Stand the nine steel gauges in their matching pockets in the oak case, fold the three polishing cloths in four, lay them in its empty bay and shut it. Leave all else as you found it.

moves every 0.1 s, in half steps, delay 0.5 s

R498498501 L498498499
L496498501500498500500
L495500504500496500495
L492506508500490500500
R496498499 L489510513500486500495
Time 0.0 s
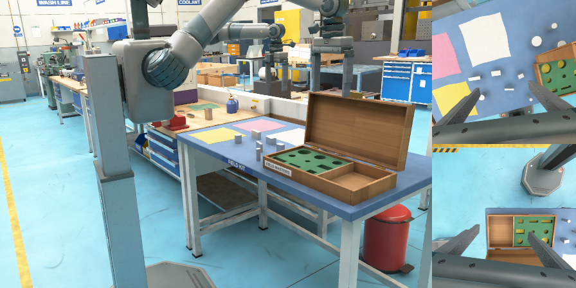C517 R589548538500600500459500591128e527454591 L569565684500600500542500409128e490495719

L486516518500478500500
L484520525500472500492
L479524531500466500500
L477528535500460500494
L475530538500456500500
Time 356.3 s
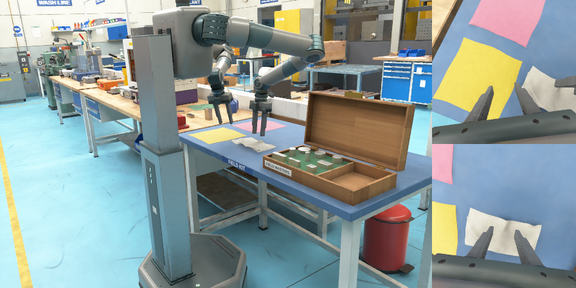C517 R548626700490599494554500416056e601517648 L507616729520596520586493449056e510525793

L517506427510540497500
L535512416508534498500
L556520410506524498500
L570526408
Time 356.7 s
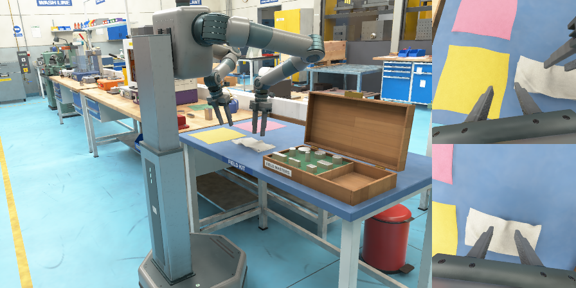C517 R548626700490599494554500416056e601517648 L507616719525594521571496430056e519528780

L574530413
L573528420500502500500
L562524431e507518459
L553520444e495530474
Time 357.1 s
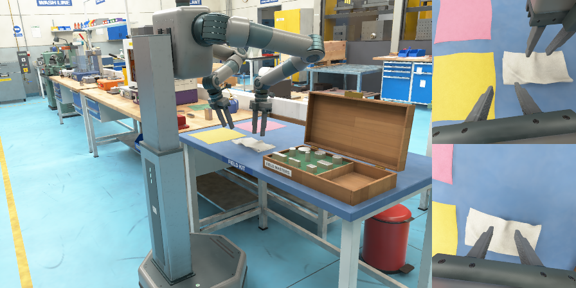C517 R548626700490599494554500416056e601517648 L513618706531593520555499417056e527529766

L538516458e491532488
L525510470
L514504484
hold
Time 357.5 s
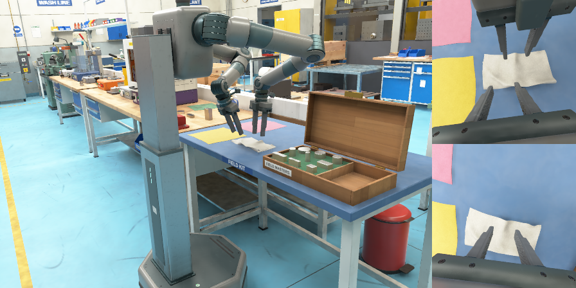C517 R548626700490599494554500416056e601517648 L523622695531593520554500416056e530530755

hold
hold
hold
hold
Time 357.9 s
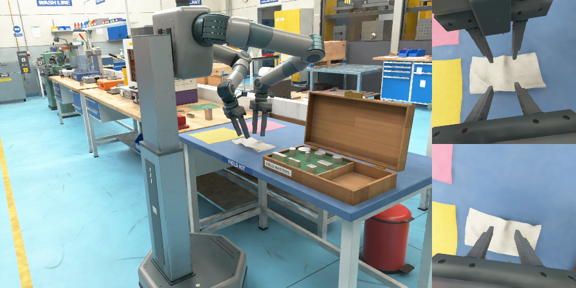C517 R548626700490599494554500416056e601517648 L529624689531593520554500416056e530534752

hold
L496500501
R497498503 L497500503
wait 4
R498502499 L498502501
R496506499 L498506501
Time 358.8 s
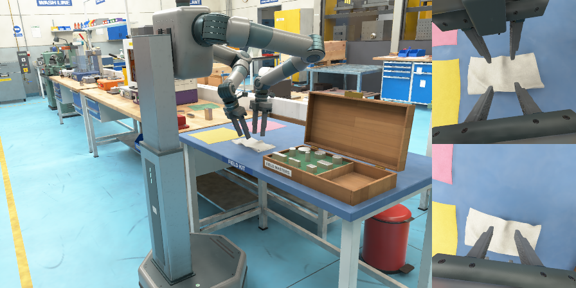C517 R548626700490599494554500416056e601517648 L529625689531593520554500416056e529534752

R495514497 L498514501
R495522497 L501522502
R495532497 L502530501
R495538495 L502536501
R495538495 L502538501
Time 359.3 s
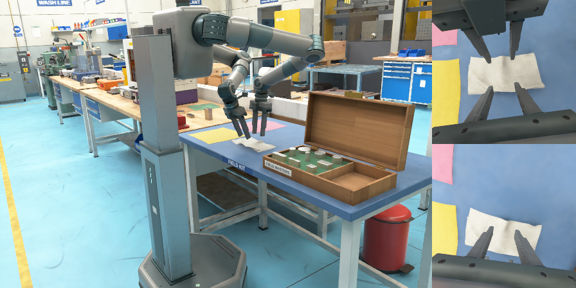C517 R548626701490599494554500416056e600517648 L529625689531593520554500416056e529535752

R495534495 L501534502
R495526497 L501526502e487520506
R496518499 L500518500e484524511
hold
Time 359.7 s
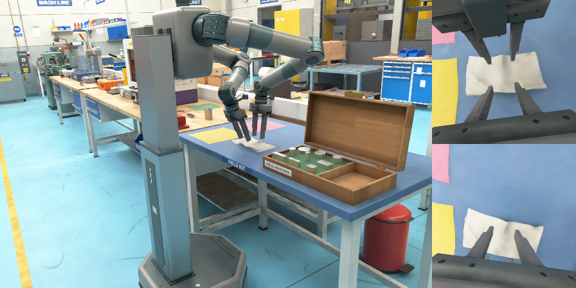C517 R547632700490599494554500416056e600520648 L530630689531593520554500416056e528537752

L498504501500500500497
L498500501500500500509
hold
hold
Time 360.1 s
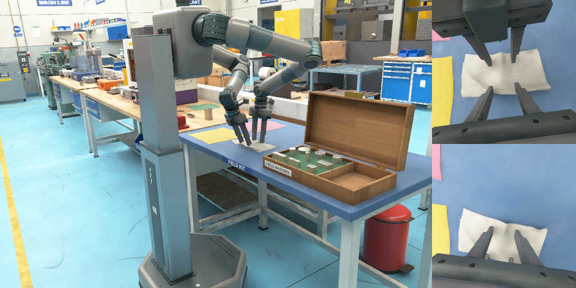C517 R547636699490599494554500416056e599524648 L530634690531593520554500416056e527540752

hold
hold
L499500502
R498502499
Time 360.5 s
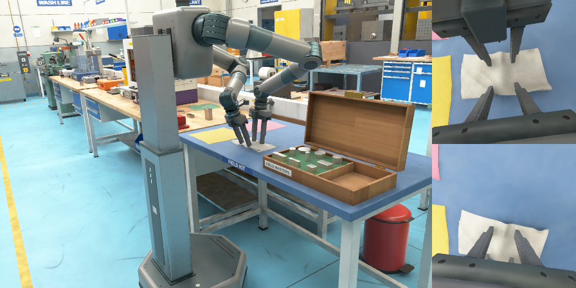C517 R547636700490599494554500416056e598524648 L530635689531593520554500416055e526541753

R498504499 L499502502
R496506499 L498502501
R496506499 L498504501
L500504500
R498504499498500501490 L501504502499500498490
L501504502
L501504502
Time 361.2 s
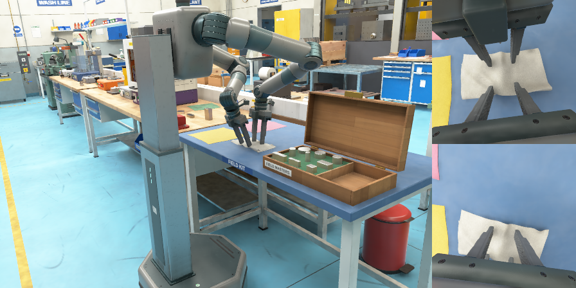C517 R547637700490599494554500416056e598524648 L530635690531593520554500416055e526542753

R498502499500500500500 L501504502500500500500
R498504499500500500490 L501504502500500500491
hold
hold
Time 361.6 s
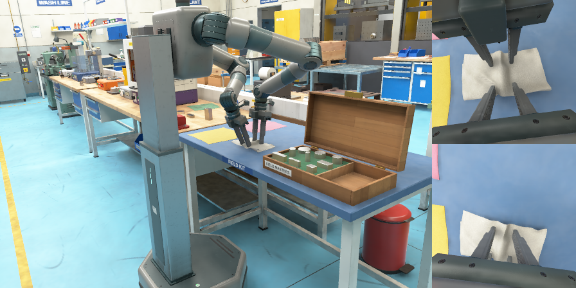C517 R547637699490599493554500416046e598525648 L531636690531593520554500416045e525542753

L498502501
R498502499500500500492 L498502501500500500491
hold
hold
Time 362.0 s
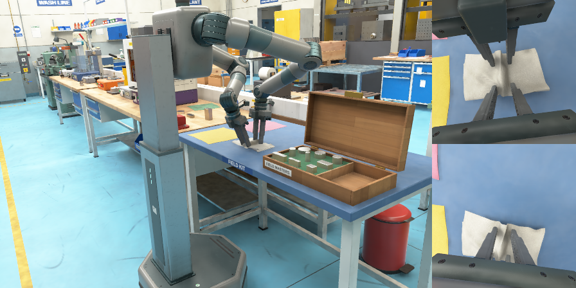C517 R547637699490599494554500416036e598525648 L531636690531593520554500416036e525542753

R498504499
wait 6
R498502499
hold
R498504499
hold
hold
hold
hold
L498504501
hold
L498502501
hold
hold
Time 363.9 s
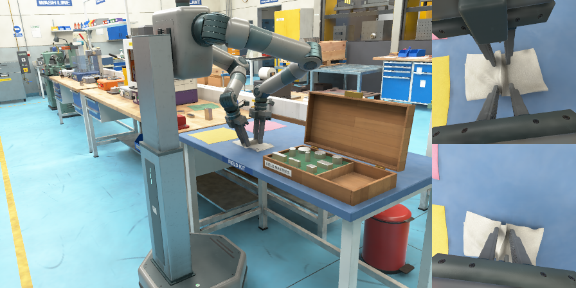C517 R547637699490599494554500416028e598525648 L531636690531593520554500416027e525542753

hold
hold
R498502499
hold
R498504499
hold
hold
L498504501
hold
hold
L498502501
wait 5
R498502499
hold
R498504499
hold
hold
L498504501
hold
hold
L498502501
hold
hold
hold
R498502499500500500490 L498502501500500500490
hold
R498504499
hold
R498504499498500501491 L498504501500500500492
hold
L496502501
hold
R498504499500500500495 L497504503501500502495
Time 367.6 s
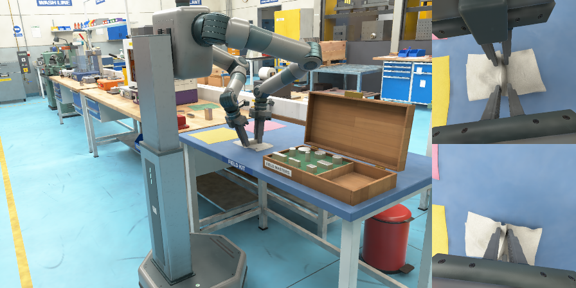C517 R547637699490599494554500416018e598525648 L531636690532593520554499416017e525542753

R498504499500500500495 L499504502501500502495
R498504499
L498502501500500500500
hold
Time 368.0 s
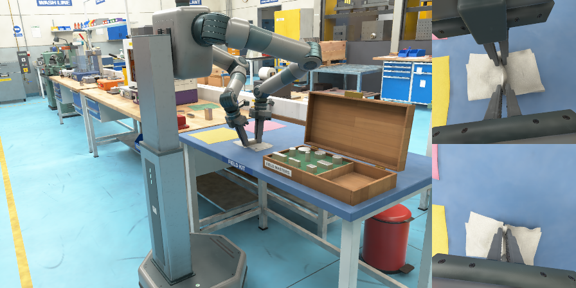C517 R547637699490599493554500416010e598525648 L531636690532593520554499416010e525542753

hold
L499504502
hold
hold
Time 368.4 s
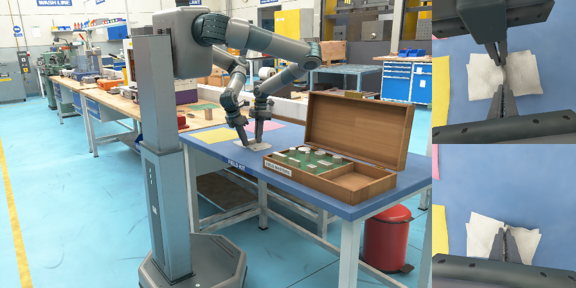C517 R547637700490599494554500416005e598525648 L531636690531593520554500416004e526542753

L498502501
hold
hold
L499504502
R498502499
hold
R498504499500500500490 L498502501
hold
hold
L499504502
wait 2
L498502501
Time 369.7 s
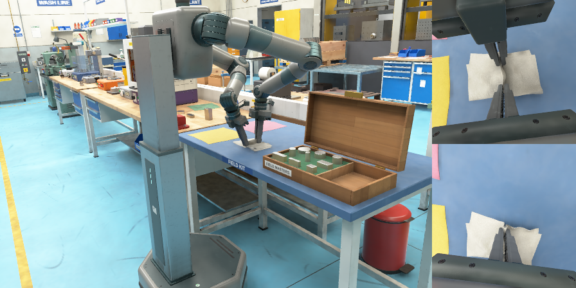C517 R547637700490599494554500416004e598525648 L531636690531593520554500416004e526542753

hold
L498504501
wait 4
L498502501
hold
hold
L499504502
hold
hold
L498502501
hold
hold
L499504502
hold
hold
L498502501
hold
L498504501
hold
hold
hold
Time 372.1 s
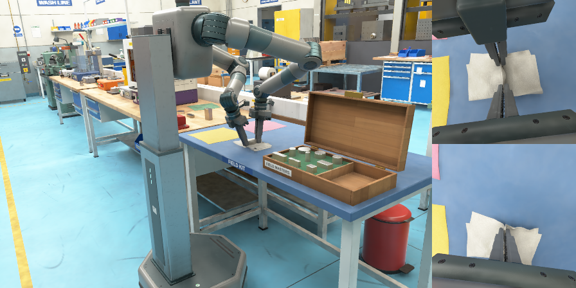C517 R547637700490599494554500416004e598525648 L531636690531593520554500416004e526542753

hold
L498502501
hold
hold
L499504502
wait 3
R498502499 L498500501
R498498499 L498496501
R498490499 L498488501
R498482499 L498480501
R498470499 L496470501
R498464499 L496462501
R498458501 L496458501
R498456501 L498456501
R498460501 L498460501
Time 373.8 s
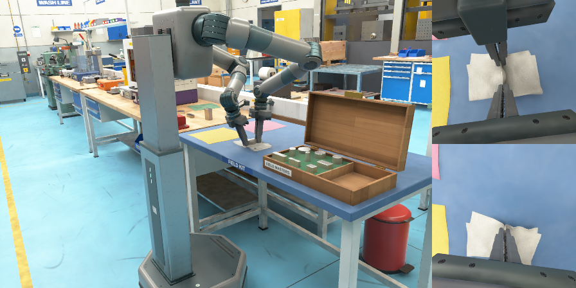C517 R547636699490599494554500416004e599524648 L531635690531593520554500416004e526541753

R496466501 L498466501
R498474501 L498476501
R496482501 L498482501
R496488499
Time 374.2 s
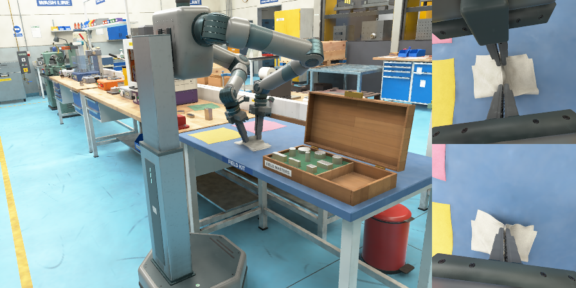C517 R547630699490599494554500416004e600520647 L531629690531593520554500416004e527538754

hold
hold
R498498501
hold
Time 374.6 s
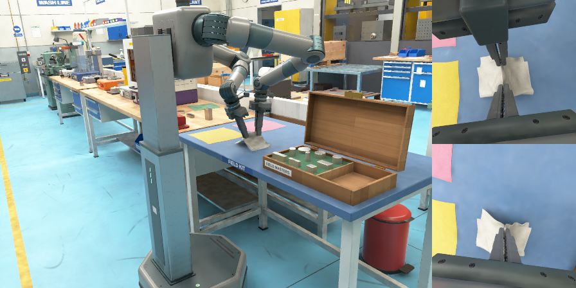C517 R547625699490599494554500416004e601517647 L531625690531593520554500416004e528535754

hold
R498494501 L498494501
R498488501 L498488501
R498478501 L498476501
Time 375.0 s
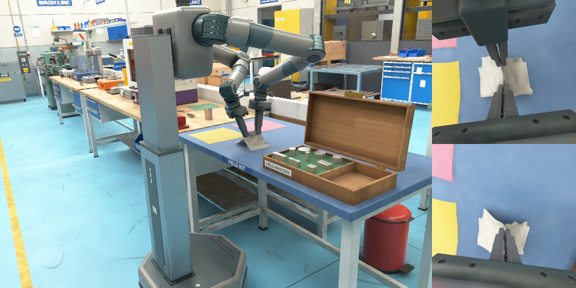C517 R546625699490599494554500416004e601517647 L531624690531593520554500416004e529535754

R501468502 L498466501
R501454502 L499454502
R501442502 L501444502
R503432503 L504434505
R508426506 L506426507
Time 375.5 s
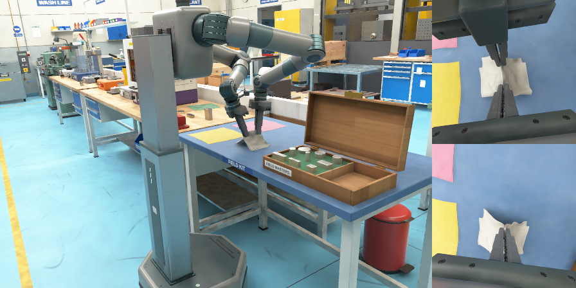C517 R547624699490599494554500416004e601516647 L531623690531593520554500416004e529534755

R511424509 L511422509
R516422514 L516422512
R521424515 L523424516
R526424518e507438494 L526426518
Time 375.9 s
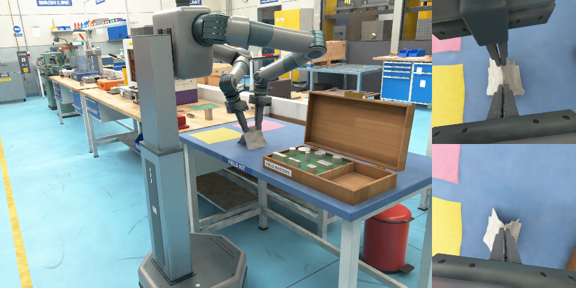C517 R547616700490599494554500416004e602511646 L532615690531593520554500416004e531530755

R528426519 L529426521
R529428523 L529428523
R529432521 L529432521
R526438520 L528438519
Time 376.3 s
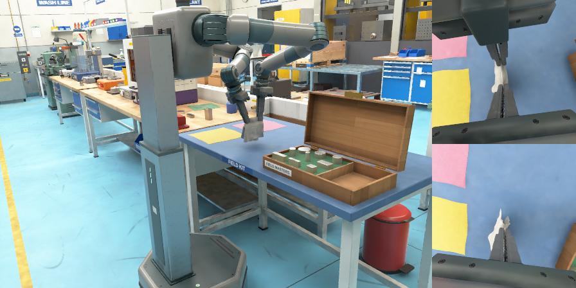C517 R550603702490599494554500416004e604502645 L535602692531593520554500416004e533521758

R523446516 L523446516
R518454514 L518454514
R513466511 L513466511
R508474508 L508476508
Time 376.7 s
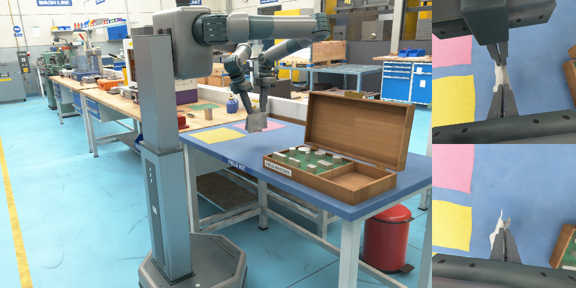C517 R555593705490599494554500416004e604493644 L539592695531593520554500416004e533512763

L504486505
hold
L498496501
hold
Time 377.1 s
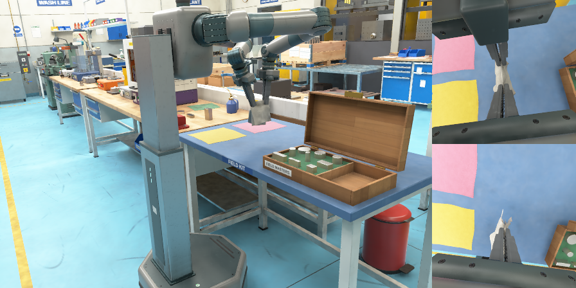C517 R559585707490599494554500416004e605488643 L543585697531593520554500416004e533505766

hold
hold
hold
hold
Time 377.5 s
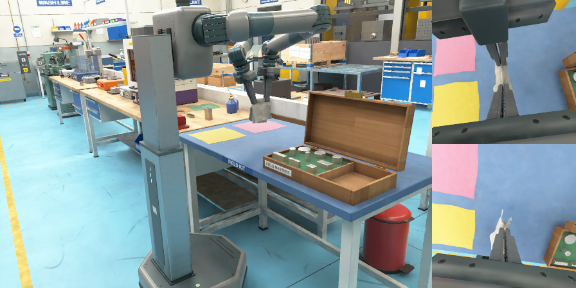C517 R559584707490599494554500416004e605487643 L543583698531593520554500416004e533504766

hold
hold
hold
hold
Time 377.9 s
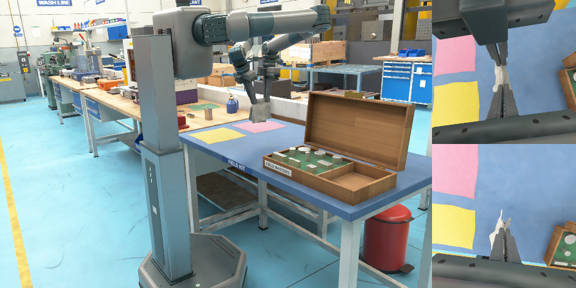C517 R559584707490599494554500416004e605487643 L544583698531593520554500416004e533504766

hold
hold
hold
hold
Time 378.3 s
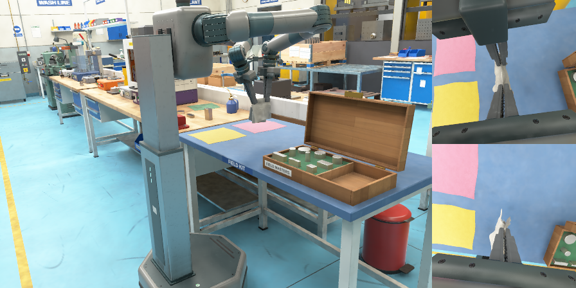C517 R559584707490599494554500416004e605487643 L544583698531593520554500416004e533504766

hold
B500500497
B500498491
B501496481
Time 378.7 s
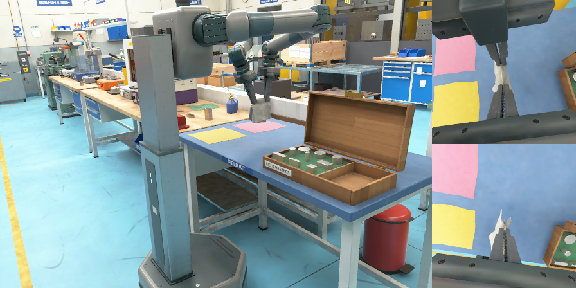C517 R559584707490599494554500416004e605487643 L544583698531593520554500416004e533504766

B502494471
B502493462
B502491453
B502490445
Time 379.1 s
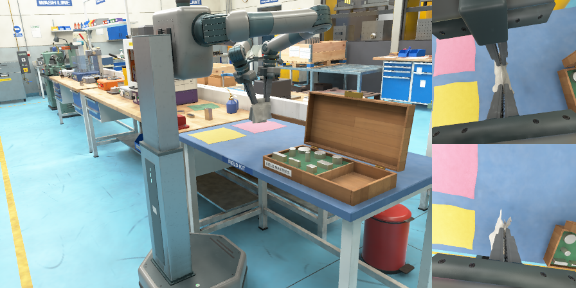C517 R560584706490599493553500415004e604487641 L544583697531593519553500415004e534504765

B502488438
B502487431
B503486426
L498498499 B503485421
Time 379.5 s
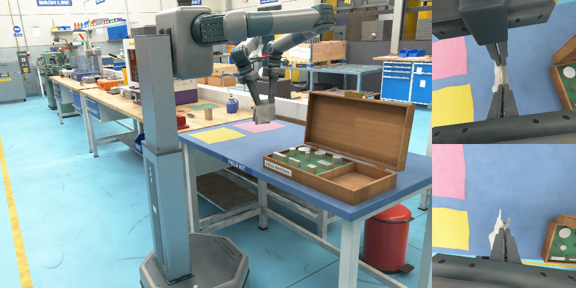C517 R566584693489599495544500410004e603487623 L549583685533593516544500410004e546504754

B503484418
B503484415
B503484415
B503484415
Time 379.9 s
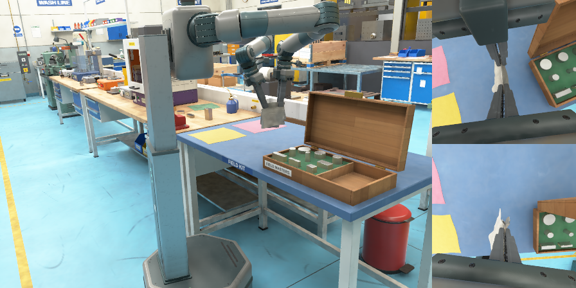C517 R573584662488599497523500403004e596487591 L555583659536593508523500403004e566504730

B503484416
B503485418
B503485422
B503486428
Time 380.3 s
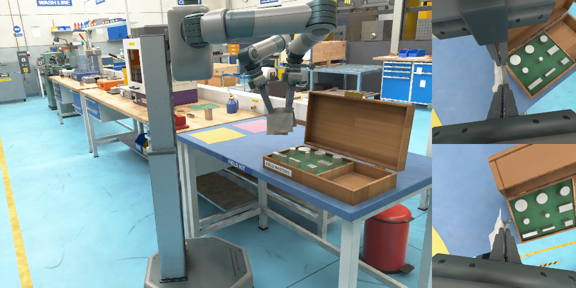C517 R574584632488599500502500400004e579487553 L556583632537593501502500400003e583504696

B502487433
B502489440
B502490447
B502492455
